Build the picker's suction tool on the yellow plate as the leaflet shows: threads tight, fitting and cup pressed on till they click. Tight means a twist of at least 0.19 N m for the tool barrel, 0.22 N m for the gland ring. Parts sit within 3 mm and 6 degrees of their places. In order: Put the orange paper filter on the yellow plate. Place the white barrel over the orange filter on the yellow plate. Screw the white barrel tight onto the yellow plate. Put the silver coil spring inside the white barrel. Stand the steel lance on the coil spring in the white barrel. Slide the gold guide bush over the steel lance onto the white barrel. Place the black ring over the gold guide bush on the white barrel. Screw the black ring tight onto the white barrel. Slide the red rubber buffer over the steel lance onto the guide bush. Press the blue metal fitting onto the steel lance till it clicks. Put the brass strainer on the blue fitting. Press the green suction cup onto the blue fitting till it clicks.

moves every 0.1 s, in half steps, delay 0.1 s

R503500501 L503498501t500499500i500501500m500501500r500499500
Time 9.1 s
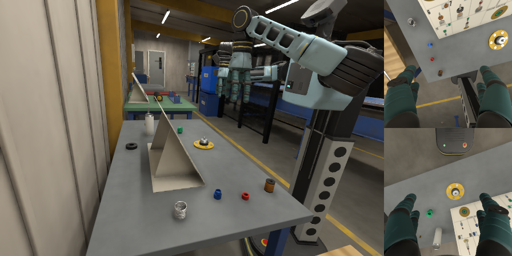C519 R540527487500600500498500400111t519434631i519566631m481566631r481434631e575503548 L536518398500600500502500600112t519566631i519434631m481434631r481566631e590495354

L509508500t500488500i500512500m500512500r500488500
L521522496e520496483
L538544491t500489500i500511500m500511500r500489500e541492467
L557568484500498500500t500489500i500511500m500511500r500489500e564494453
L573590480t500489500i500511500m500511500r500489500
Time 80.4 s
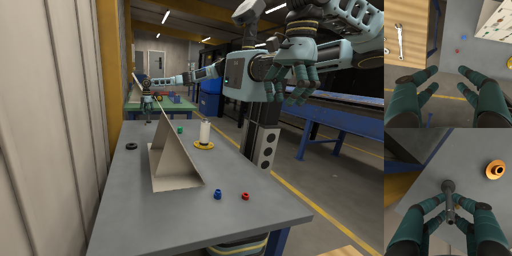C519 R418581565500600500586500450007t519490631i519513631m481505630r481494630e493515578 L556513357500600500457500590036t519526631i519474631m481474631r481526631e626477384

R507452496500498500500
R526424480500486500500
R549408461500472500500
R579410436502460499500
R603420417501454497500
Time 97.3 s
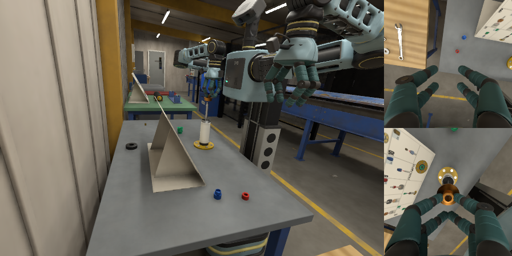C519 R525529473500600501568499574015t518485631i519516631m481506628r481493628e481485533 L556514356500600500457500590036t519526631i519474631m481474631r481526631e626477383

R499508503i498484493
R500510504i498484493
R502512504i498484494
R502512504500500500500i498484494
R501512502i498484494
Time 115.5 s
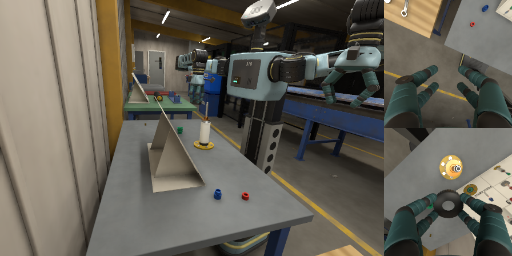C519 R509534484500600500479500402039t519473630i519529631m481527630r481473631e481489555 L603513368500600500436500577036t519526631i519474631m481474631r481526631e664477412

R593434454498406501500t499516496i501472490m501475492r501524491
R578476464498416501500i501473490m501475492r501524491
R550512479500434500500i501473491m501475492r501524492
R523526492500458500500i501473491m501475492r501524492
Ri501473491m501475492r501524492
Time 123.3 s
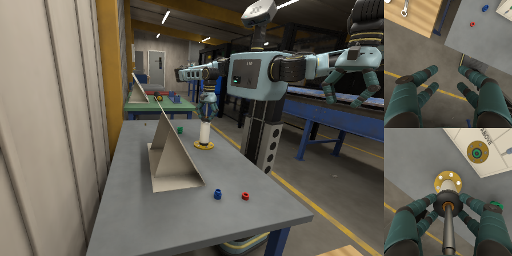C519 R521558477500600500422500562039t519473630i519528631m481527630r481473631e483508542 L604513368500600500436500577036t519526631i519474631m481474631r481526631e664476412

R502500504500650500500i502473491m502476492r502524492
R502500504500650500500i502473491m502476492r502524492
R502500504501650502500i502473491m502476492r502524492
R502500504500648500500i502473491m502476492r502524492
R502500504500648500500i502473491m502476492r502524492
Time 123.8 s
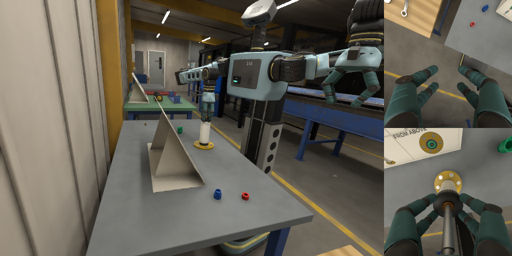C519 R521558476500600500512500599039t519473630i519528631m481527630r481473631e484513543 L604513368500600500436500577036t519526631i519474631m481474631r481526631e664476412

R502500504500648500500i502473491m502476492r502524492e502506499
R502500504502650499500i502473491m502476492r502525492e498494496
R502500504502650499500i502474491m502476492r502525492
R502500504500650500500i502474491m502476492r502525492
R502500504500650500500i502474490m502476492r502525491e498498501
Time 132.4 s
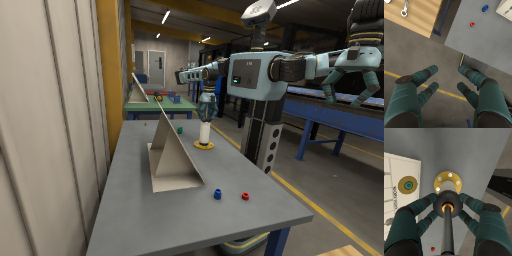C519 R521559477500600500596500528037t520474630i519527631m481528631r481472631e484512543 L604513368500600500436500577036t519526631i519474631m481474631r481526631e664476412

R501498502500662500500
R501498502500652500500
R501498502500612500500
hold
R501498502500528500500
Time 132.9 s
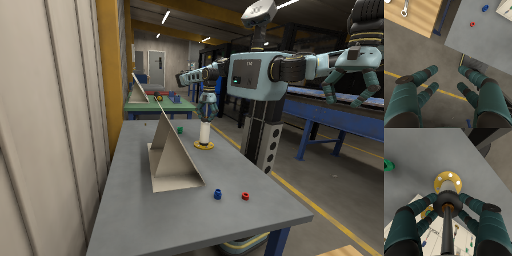C519 R521559477500600500582500443037t520474630i519527631m481528631r481472631e485515543 L604513368500600500436500577036t519526631i519474631m481474631r481526631e664477412

hold
Rt499515496i501475491m501474491r501526491
hold
Rt499512497i501480494m501480494r501520494
Rt500504500i500493499m500493499r500507499
R501498502500498500500t500499500i500501500m500501500r500499500
R501500502500494500500t500497500i500503500m500503500r500497500
R501500502500484500500t500496500i500505500m500505500r500495500
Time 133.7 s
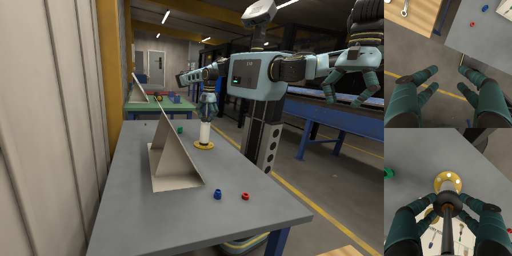C519 R521559477500600500580500440040t520472631i519528631m481529631r481470631e485515543 L604513368500600500436500577036t519526631i519474631m481474631r481526631e664477412

R501500502500446500500t500493500i500508500m500507500r500494500
R499500503500402500500t499493500
R500500504500368500500t499496500i500504500m500503500r500497500
R500500504500350500500r500499500
R502500504500344500500
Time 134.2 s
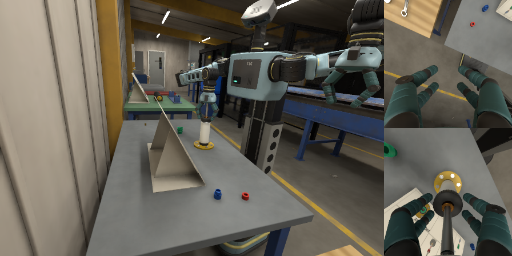C519 R521559477500600500599500488055t519464631i519536631m481536631r481464631e484512543 L604513368500600500436500577036t519526631i519474631m481474631r481526631e664477412

R501500502500342500500
R501500502500342500500
R501500502500342500500
R501500502500340500500
R501500502500340500500
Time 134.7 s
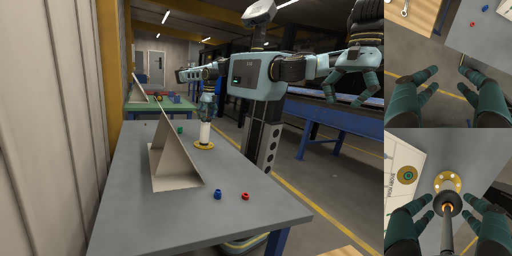C519 R521558476500600500557500582055t519464631i519536631m481536631r481464631e483508542 L604513368500600500436500577036t519526631i519474631m481474631r481526631e664477412

R500500504500340500500
R500500504500342500500
R501500502499342498500
R501500502499342498500
R501500502499342498500e496474497
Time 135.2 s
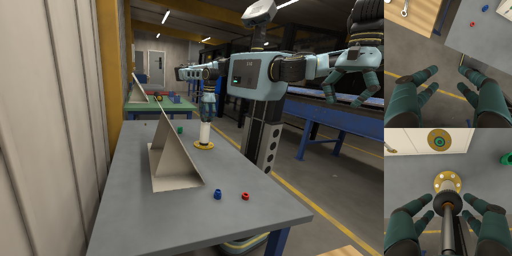C519 R521559477500600501454499589055t519464631i519536631m481536631r481464631e482505542 L604513368500600500436500577036t519526631i519474631m481474631r481526631e664477412

R499500503500340500500
R500500504500340500500
R501500502500340500500
R502500504500342500500
R501500502500342500500
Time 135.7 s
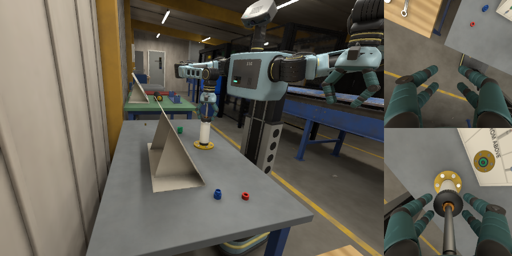C519 R521559477500600500400500500055t519464631i519536631m481536631r481464631e481500541 L604513368500600500436500577036t519526631i519474631m481474631r481526631e664477412

R501500502499342498500
R499500503499342498500
R499500503500342500500
R499500503500340500500
R501500502500340500500
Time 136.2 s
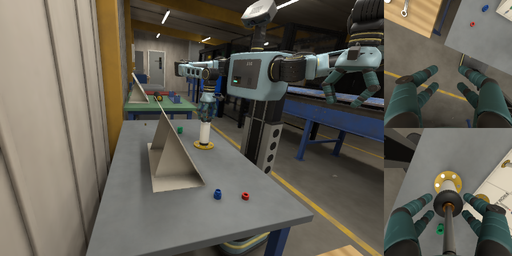C519 R521558477500600500453500412055t519464631i519536631m481536631r481464631e481498542 L604513368500600500436500577036t519526631i519474631m481474631r481526631e664477412

R501500502500348500500
R502500504500390500500
R502500504500436500500
hold
hold
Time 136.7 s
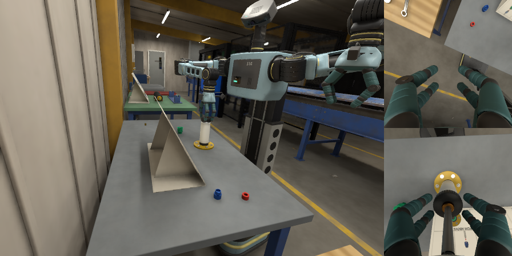C519 R521558477500600500531500405055t519464631i519536631m481536631r481464631e481496542 L604513368500600500436500577036t519526631i519474631m481474631r481526631e664477412

hold
hold
Rt500506500i500494500m500494500r500506500
Rt500512500i500488500m500488500r500512500
R499500503500502500500t500512500i500488500m500488500r500512500
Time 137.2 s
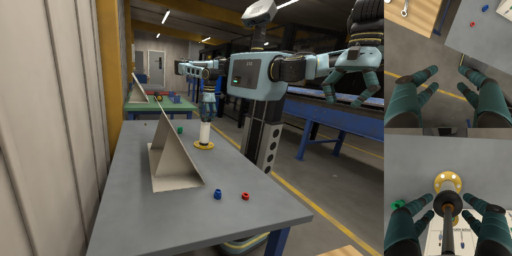C519 R521558477500600500533500406046t519469631i519532631m481532631r481468631e481496541 L604513368500600500436500577036t519526631i519474631m481474631r481526631e664477412

Rt500512500i500488500m500488500r500512500
R499502503500504500500t500503500i500495499m500494499r500506499
R500502500500512500500t500509497i500484495m500483495r500515495
R500502500500550500500t500515494i500474490m500473490r500525491
R501502502500594500500t500518494i500473490m500471490r500527490
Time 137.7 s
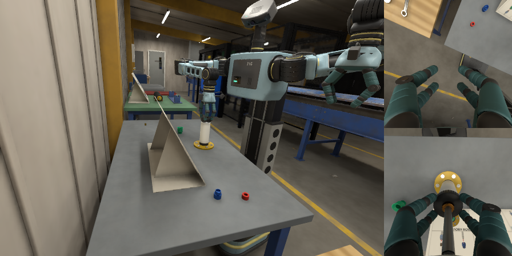C519 R521558477500600500525500403038t519473631i519527631m481528631r481472631e481497541 L604513368500600500436500577036t519526631i519474631m481474631r481526631e664477412

R499500503500628500500m500473490
R499500503500648500500t499517495
R499500503500656500500
R499500503500658500500
R500500504500660500500e502508499
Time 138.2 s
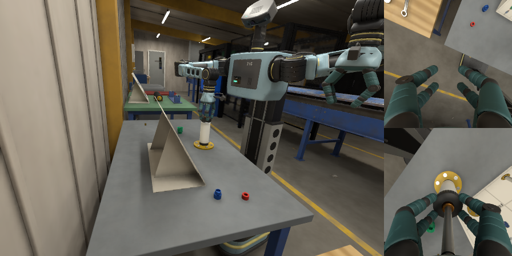C519 R521559476500600500435500424037t519473631i519527631m481528631r481472631e481499542 L604513368500600500436500577036t519526631i519474631m481474631r481526631e664477412

R500500504500660500500
R500500504500660500500
R500500504498660501500
R502500504498660501500
R502500504500660500500
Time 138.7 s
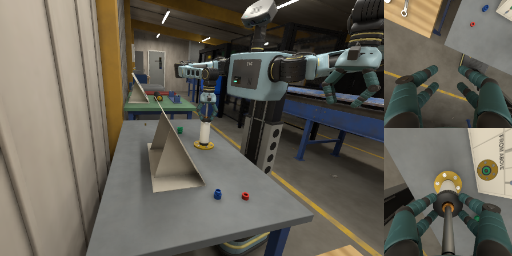C519 R521559476500600500403500523037t519473631i519527631m481528631r481472631e482501542 L604513368500600500436500577036t519526631i519474631m481474631r481526631e664477412

R502500504500660500500
R502500504500660500500
R502500504501660502500
R502500504500660500500
R502500504500660500500
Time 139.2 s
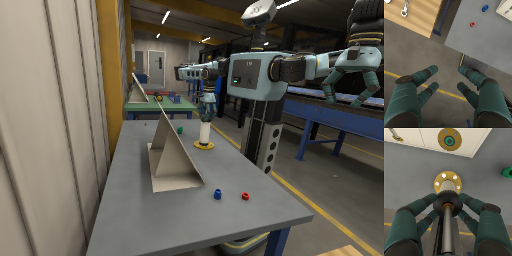C519 R521559476500600500476500597037t519473631i519527631m481528631r481472631e482505542 L604513368500600500436500577036t519526631i519474631m481474631r481526631e664477412

R502500504500660500500
R502498504501662502500
R501498502501662502500
R501498502500660500500
R501498502500660500500e504516500
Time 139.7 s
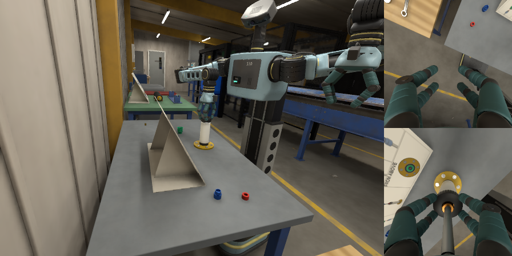C519 R521559477500600500575500566037t519473631i519527631m481528631r481472631e483510543 L604513368500600500436500577036t519526631i519474631m481474631r481526631e664477412

R501498502500660500500
R501498502500660500500
R501498502500660500500
R501498502500652500500
R501498502500612500500
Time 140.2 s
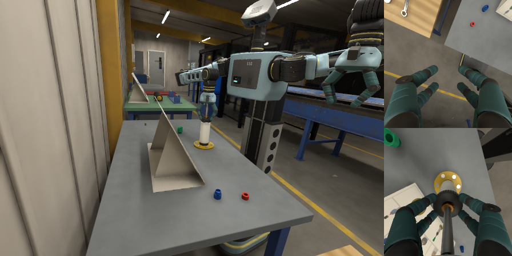C519 R521559477500600500593500464037t519473631i519527631m481528631r481472631e484514543 L604513368500600500436500577036t519526631i519474631m481474631r481526631e664477412

R501498502500566500500
hold
hold
hold
hold
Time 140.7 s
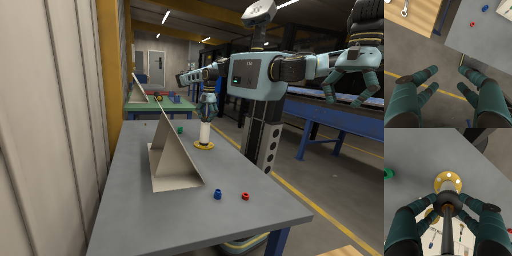C519 R521559477500600500579500439037t519473631i519527631m481528631r481472631e485515543 L604513368500600500436500577036t519526631i519474631m481474631r481526631e664477412

R499498503500498500500t499513497i500481494m500480494r500521494
Rt500504499i500493498m500493498r500507498
R501498502500494500500t500499500i500501500m500501500r500499500
R501498502500484500500t500497500i500503500m500503500r500497500
R501500502500446500500t500495500i500504500m500505500r500495500
R501500502500402500500t500492500i500508500m500507500r500493500
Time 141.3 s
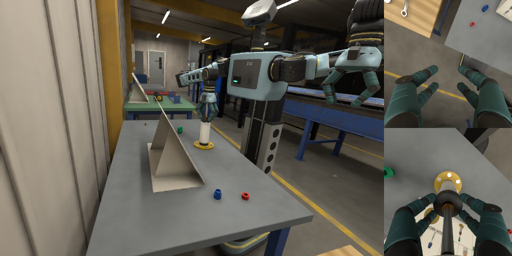C519 R521558477500600500583500444043t519470631i519530631m481530631r481469631e485515543 L604513368500600500436500577036t519526631i519474631m481474631r481526631e664476412

R501500502500368500500r500495500
R502500504500350500500t499497500i500504500m500503500
R499500503500344500500r500499500
R500500504500342500500
R499500503500342500500
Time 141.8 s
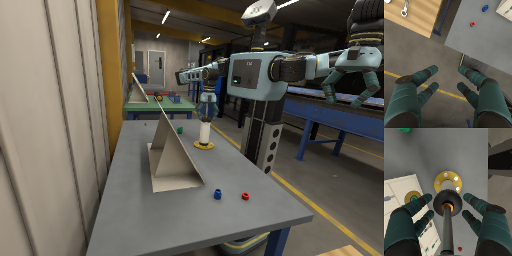C519 R521559476500600500595500530055t518464631i519536631m481536631r481464631e483510543 L604513368500600500436500577036t519526631i519474631m481474631r481526631e664477412

R501500502500342500500
R501500502500342500500
R501500502500342500500
R502500504500342500500
R502500504500342500500
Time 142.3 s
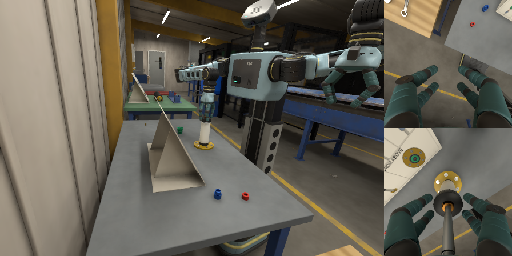C519 R521559476500600500518500598055t518464631i519536631m481536631r481464631e482506542 L604513368500600500436500577036t519526631i519474631m481474631r481526631e664477412

R499500503500342500500
R499500503500350500500
R501500502499390498500
R501500502499436498500
hold
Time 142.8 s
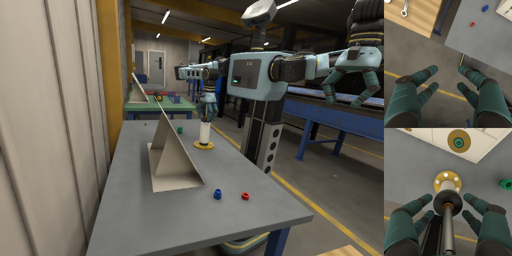C519 R521558476500600500430500571055t518464631i519536631m481536631r481464631e482504542 L604513368500600500436500577036t519526631i519474631m481474631r481526631e664477412

hold
hold
hold
Rt500506500i500494500m500494500r500506500
Rt500512500i500488500m500488500r500512500
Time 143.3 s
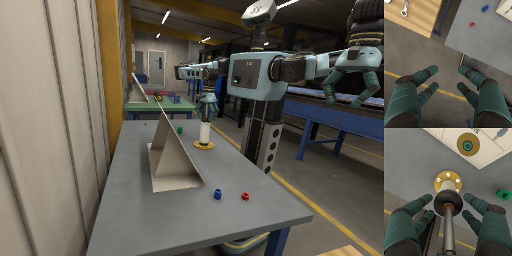C519 R521558476500600500425500566054t518465631i519535631m481535631r481465631e482504542 L604513368500600500436500577036t519526631i519474631m481474631r481526631e664477412

R500502504500502500500t500512500i500488500m500488500r500512500
Rt500512500i500488500m500488500r500512500
Rt500503499i500495498m500494498r500505498
R499502503500510500500t500510497i500484495m500484495r500515495
R499502503500544500500t500516494i500474491m500474491r500524491e501500497
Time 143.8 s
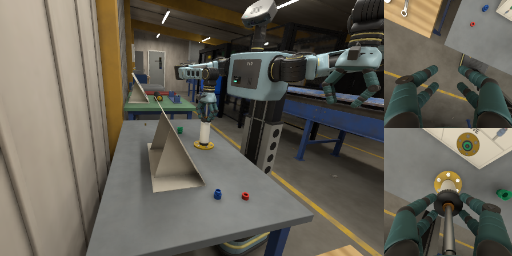C519 R521558476500600500426500567041t518472631i519529631m481529631r481472631e482504542 L604513368500600500436500577036t519526631i519474631m481474631r481526631e664477412

R499500503500582500500t500518494i500473490m500472490r500527490
R501500502500614500500i500474491r500526491
R500502504500630500500
R500504504501638502500t500515496i500476492m500475491r500523492
R499508503501642502500i500480494m500481494r500519494
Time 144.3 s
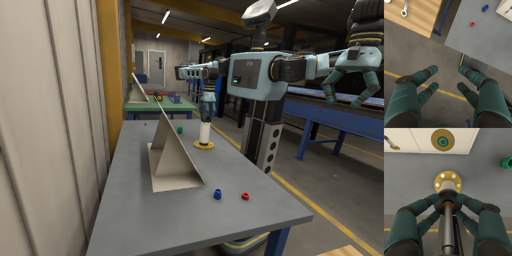C519 R521558476500600500486500599029t519477629i519523630m481523630r481477630e482505542 L604513368500600500436500577036t519526631i519474631m481474631r481526631e664476412

R499508503500642500500t500512497i500479493m500480493r500521493
R499508503500642500500t499513496i500478492m500478492r500522492
R499508503500642500500t499514497i500477492m500477492r500523492
R499508503500640500500
R499508503500628500500
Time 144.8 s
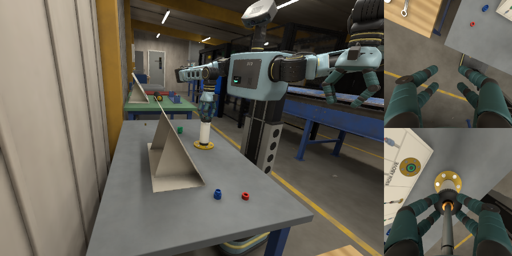C519 R521558476500600500573500568029t519478630i519523630m481523630r481477630e483509543 L604513368500600500436500577036t519526631i519474631m481474631r481526631e664476412

R500508504500612500500
R500508504500590500500
R499508503502572499500e502508499
R499508503501556497500
R499508503499542498500
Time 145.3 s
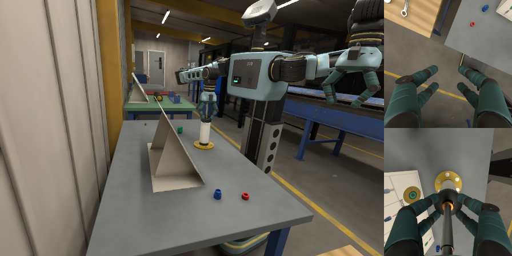C519 R521558476500600500599500514029t519478630i519523630m481523630r481478630e483511542 L604513368500600500436500577036t519526631i519474631m481474631r481526631e664476412

hold
R502508504500516500500
hold
hold
hold
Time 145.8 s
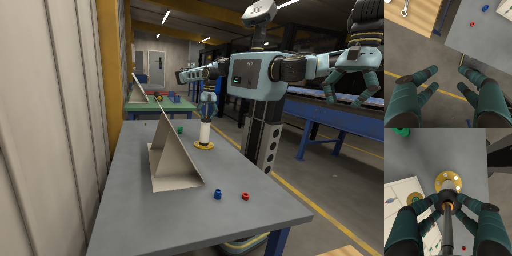C519 R521558476500600500600500504029t519477630i519523630m481523630r481477630e484511542 L604513368500600500436500577036t519526631i519474631m481474631r481526631e664476412

hold
R499500503500500500500
hold
hold
hold
R501500502500500500500
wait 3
Rt500514495i500476491r500523491 L499502503t500499500i500501500r500499500
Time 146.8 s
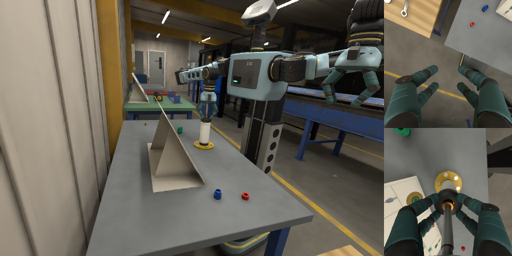C519 R521557476500600500600500505029t519478630i519523631m481523630r481478630e484511542 L604513368500600500436500577036t519526631i519474631m481474631r481526631e664476412

R500504504500504500500t500511496i500480493m500480493r500519493 L488516504t500498500i500503500m500503500r500497500
R500508504499506498500t499501499i500493498m500494498r500506498 L474538507500498500500t500494499i500509498m500508499r500491498
Rt499490501i500508501m500508501r500491501 L450568508t500498500i500503500m500502500r500497500
R500506504t499487501i500512501m500513501r500487501 L430596512500496500500t500501500i500499500r500501500
R499488503t500485501i500515501m500515501r500485501 L413616514500494500500t500502501
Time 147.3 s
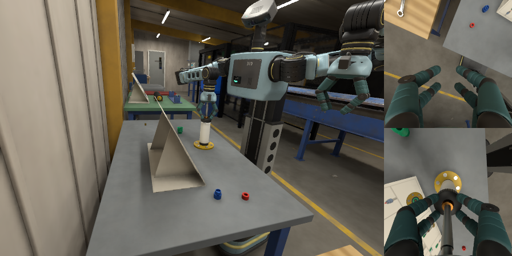C519 R521558477500600500600500503038t518471631i519526631m481526630r481474630e484511543 L597522369500600500435500576028t519523631i519479630m481478630r481521630e662477408

R499464503i500515500m500515500r500486500 L404630514498494501500m500498501
R501424502t500497500i500506500m500506500r500493500e488454490 L400636516499494503500
R501390502500502500500t500501500i500501500m500501500r500499500e484408486 L401638518499494503500
R501364506500506500500i500498500m500498500r500502500e486386487 L401640518499494503500
R495354516500514500500e489370506 L401640518499494503500e413560419
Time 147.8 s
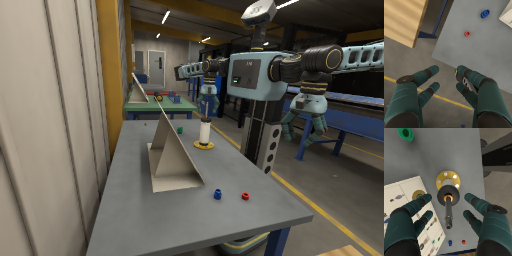C519 R521543477500600500600500501057t518464631i519537631m481537631r481463631e481500541 L578549371501600501432500573032t519524631i519476631m481476631r481524631e650481393

R479370550500524500500e495394547 L401642518499494503500
R462394587500532500500i500499500e500424599 L403642517497494504500
R445422619502538499500e509460638 L407640517496494502500
R436442637502542499500 L418634516
R434456645502542499500 L439616514496496502500
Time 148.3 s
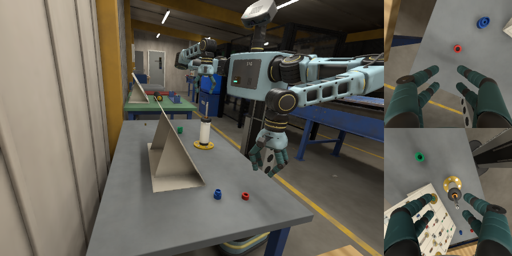C519 R513523492500600499598500481055t518464631i519536631m481536631r481464631e482486560 L559577374501600501429500571032t519524631i519476631m481476631r481524631e630496380

R435464647502544499500 L462594509
R436468651502544499500 L480558506
R437472652502544499500 L493530504
R444476656504542500500
R447480658504542500500
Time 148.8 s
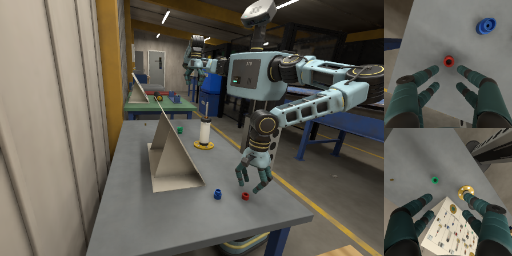C519 R500516521500600498588499453055t518464631i519536631m481536631r481464631e499487594 L554589375500600500428500570032t519524631i519476631m481476631r481524631e624502378

R453484660504544500500
R458488662503544501500
R463492663503544501500
R468494663503544501500e652492558
R471494664503544501500e652470540
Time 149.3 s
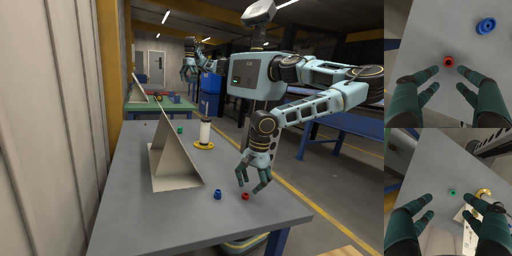C519 R491514552501600498571498429055t518464631i519536631m481536631r481464631e528489613 L554589375500600500428500570032t519524631i519476631m481476631r481524631e624502378

R472494663503542501500e647446522
R473494661504542500500e632426506
R475494651505538502500e605426493
R480492626505532502500
R486494598504524503500
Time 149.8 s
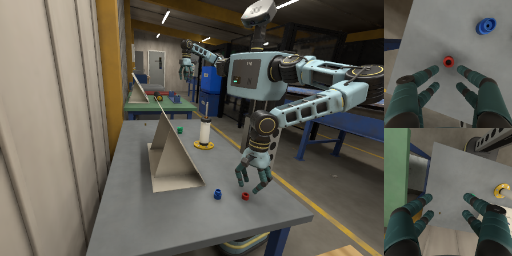C519 R486514581501600498550498413055t518464631i519536631m481536631r481464631e552478615 L554589375500600500428500570032t519524631i519476631m481476631r481524631e623502378

R491496561504516503500
hold
hold
R501500506
hold
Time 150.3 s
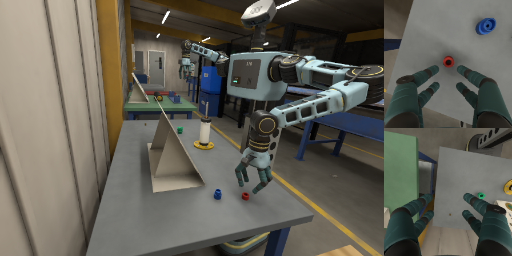C519 R485513589500600500543500410055t518464631i519536631m481536631r481464631e555476614 L554589375500600500428500570032t519524631i519476631m481476631r481524631e624502378

hold
L500514500
L498528501
L498538501
L500540500
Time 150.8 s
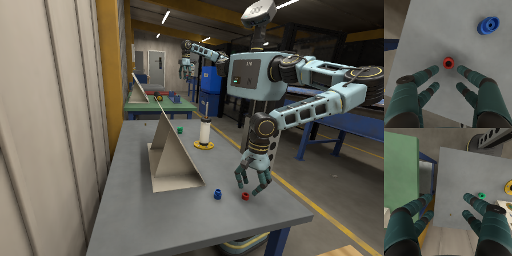C519 R485513589500600500543500410055t518464631i519536631m481536631r481464631e555476614 L554593375500600500428500570032t519524631i519476631m481476631r481524631e622504378

L500530500
hold
hold
hold
hold
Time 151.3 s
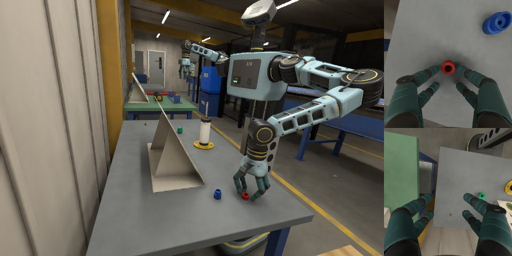C519 R485513589500600500543500410055t518464631i519536631m481536631r481464631e555476614 L554597375500600500428500570032t519524631i519476631m481476631r481524631e621505378

Lt500493500i500505501m500506500r500495501
Lt500487500i500511501m500512500r500489501
Li500511500m500512499r500489500
Lt500494500i500506500m500506500r500494500
Lt500496498r500498499
Lt500493497i500510497m500505498r500494498
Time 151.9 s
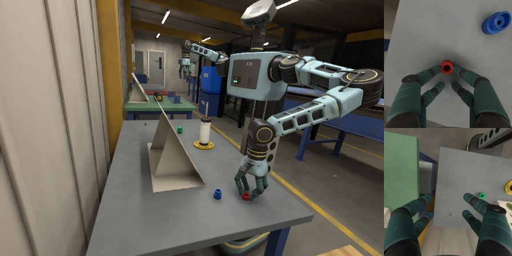C519 R485513589500600500543500410055t518464631i519536631m481536631r481464631e555476614 L554596375500600499428500570019t519516632i519480632m481486631r481515631e621505378

Lt500489495i500516494m500510495r500489495
Lt500488495i500519492m500513494r500486494
L503500501r500490495
Lr500494498
Lt500492497i500513495m500501500r500499500
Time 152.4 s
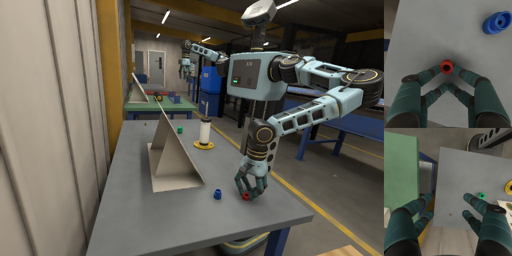C519 R485513589500600500543500410055t518464631i519536631m481536631r481464631e555476614 L554597375500600500428500570017t519514631i519481632m481494628r481506628e621505378

L503496501t500495498i500510496m500497501r500503501
L501480502i500510497
L500458504
L496428518500512500500
L490406537500524500500
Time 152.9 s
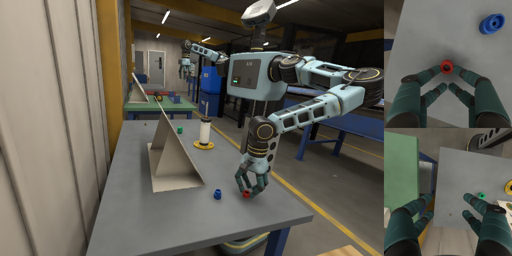C519 R485513589500600500543500410055t518464631i519536631m481536631r481464631e555476614 L554591375500600499429500571018t519515631i519481632m481491629r481509629e623503378

L482396568500536500500t500493498i500512496m500502500r500499500
L475396594500542500500t500492498i500514495m500503499r500497499
L470402615500546500500t500491497i500515494m500505498r500496498
L468406625500548500500t500490497i500517494m500505498r500495498
L466410630500548500500t500489496i500518494m500506498r500494498
